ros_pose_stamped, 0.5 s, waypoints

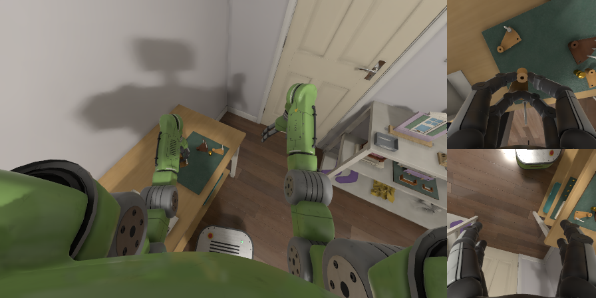R 569 -178 277, 0 0 -100, 0 100 0, 126, tips 18 -74 147, 18 74 147, -18 74 147, -18 -74 147. L 459 304 150, -7 5 -100, 76 -65 -9, 12, tips 18 14 146, 18 -13 145, -18 -4 146, -18 5 146. Base. Camera 103 12 870, 53 9 -85, 17 -99 0
right_pose: {position: {x: 0.5686, y: -0.1780, z: 0.2767}, orientation: {x: 0.000, y: -1.000, z: 0.000, w: 0.001}}
right_gripper: {position: 0.1261}
right_thumb: {thumb_x: 0.0184, thumb_y: -0.0738, thumb_z: 0.1467}
right_index: {index_x: 0.0184, index_y: 0.0736, index_z: 0.1467}
right_middle: {middle_x: -0.0184, middle_y: 0.0736, middle_z: 0.1467}
right_ring: {ring_x: -0.0184, ring_y: -0.0736, ring_z: 0.1467}
left_pose: {position: {x: 0.4585, y: 0.3039, z: 0.1497}, orientation: {x: -0.907, y: -0.419, z: 0.022, w: 0.039}}
left_gripper: {position: 0.0115}
left_thumb: {thumb_x: 0.0185, thumb_y: 0.0144, thumb_z: 0.1457}
left_index: {index_x: 0.0184, index_y: -0.0131, index_z: 0.1452}
left_middle: {middle_x: -0.0184, middle_y: -0.0044, middle_z: 0.1459}
left_ring: {ring_x: -0.0184, ring_y: 0.0055, ring_z: 0.1458}
base: {forward: 0.0000, left: 0.0000, turn_left: 0.000}

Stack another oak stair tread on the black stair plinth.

right_pose: {position: {x: 0.5684, y: -0.1781, z: 0.2767}, orientation: {x: 0.000, y: -1.000, z: 0.001, w: 0.001}}
left_pose: {position: {x: 0.3967, y: 0.3758, z: 0.1724}, orientation: {x: -0.731, y: -0.682, z: -0.006, w: 0.039}}
left_gripper: {position: 0.0000}
left_thumb: {thumb_x: 0.0185, thumb_y: -0.0031, thumb_z: 0.1378}
left_index: {index_x: 0.0184, index_y: 0.0110, index_z: 0.1331}
left_middle: {middle_x: -0.0184, middle_y: 0.0221, middle_z: 0.1301}
left_ring: {ring_x: -0.0184, ring_y: -0.0204, ring_z: 0.1309}
base: {forward: -0.0002, left: 0.0001, turn_left: 0.000}
